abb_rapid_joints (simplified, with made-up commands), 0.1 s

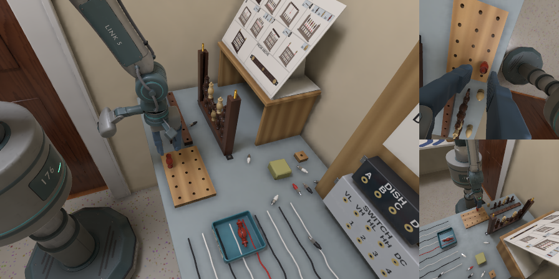R joints -8 38 119 -1 23 -98, 492 61 111, 0 0 -100, -96 -28 0, 34. Torso joints 269. Camera 591 -421 690, 6 67 -74, 100 -6 4
MoveAbsJ [-7.7,38.0,119.1,-0.6,22.9,-98.1], v10, fine, tool0;
g_MoveTo 34.4;
Set_torso [269.2];

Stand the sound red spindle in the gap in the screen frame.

MoveAbsJ [-7.6,38.4,119.0,-0.5,22.6,-98.3], v20, fine, tool0;
